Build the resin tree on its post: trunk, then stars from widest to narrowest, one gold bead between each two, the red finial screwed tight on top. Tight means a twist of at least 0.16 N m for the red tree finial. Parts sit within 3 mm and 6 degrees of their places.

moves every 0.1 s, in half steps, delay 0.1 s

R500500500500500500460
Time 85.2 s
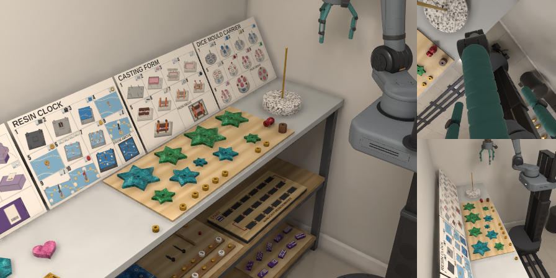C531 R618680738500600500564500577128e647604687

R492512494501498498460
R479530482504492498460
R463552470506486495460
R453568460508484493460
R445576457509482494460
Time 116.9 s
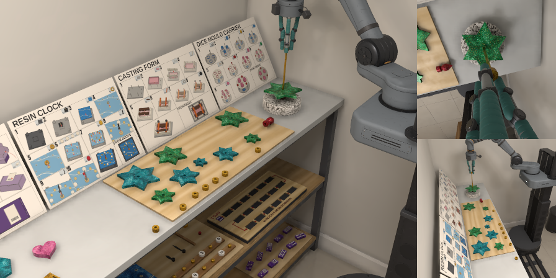C531 R581702762501600505517494598025e611614710

R500582497534500495500
R500588497532500494500
R500588497528500496500
R500588497
R500586497
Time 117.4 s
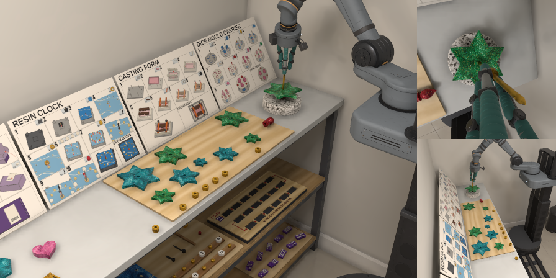C531 R581726761506595530517470594025e604615706

R501576498
R498562499
R501542498
R501526498
hold
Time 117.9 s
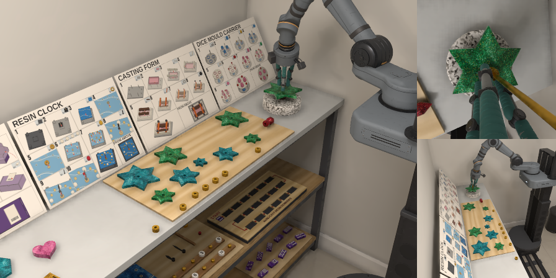C531 R581740761506595530517469594025e599622711

hold
hold
R500498500500500500540
R500494500500500500540
R500490500500500500540
R500490500500500500540
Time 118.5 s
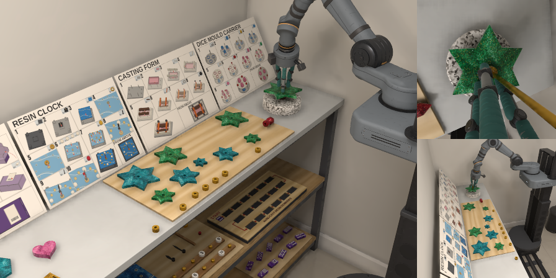C531 R581740761506595530517469594035e599622711

R500486500500500500540
R500480500500500500540
R502472501500500500540
R500468497500500500540
R495470474500500500540
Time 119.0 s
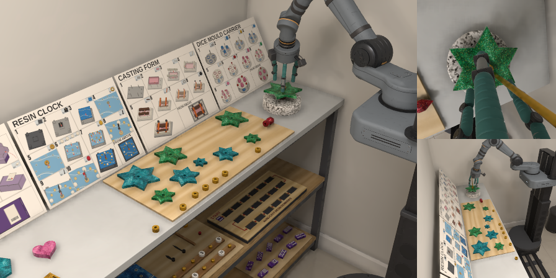C531 R581734761505595530517469594079e601618708

R489480444500498500537
R473490423498496499500
R456500415496494499500
R437510421493490500500
R424516428490486500500
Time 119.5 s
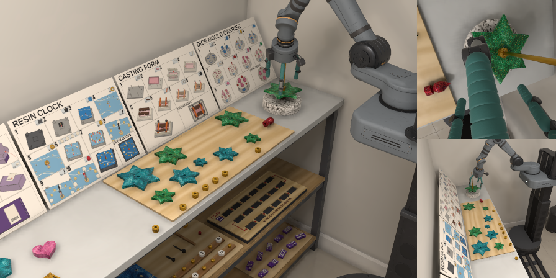C531 R573731744504596529514471595120e595614697

R418518432490484500500
R418516432490484500500
R417516431490484500500
R416516432490484503500
R414516434490484503500
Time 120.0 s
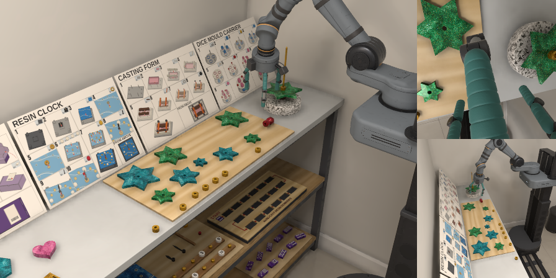C531 R551736725501598521499480598120e582619689

R416516435490484500500
R417516434490482500500
R416516432490484500500
R416516435490484500500
R414518434490484500500
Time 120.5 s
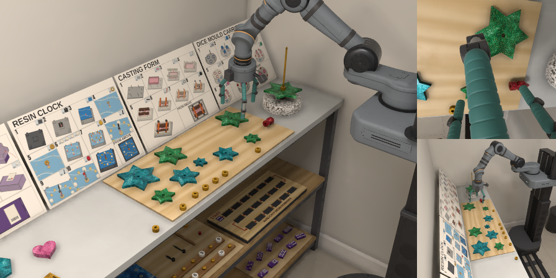C531 R527740707499599511485489598120e568629681

R416518435492484501500
R416516435493484500500
R418514436491484498500
R423514440491486498500
R438512456494488501500
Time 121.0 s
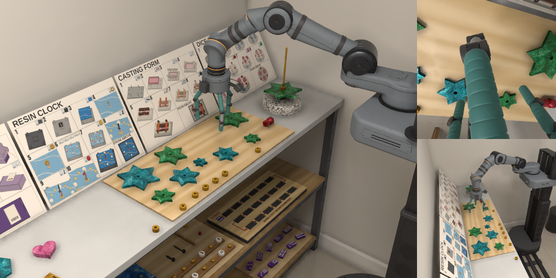C531 R505744689501600502470498595120e554647671

R457508471496492502500
R478502486
hold
R498500503
hold
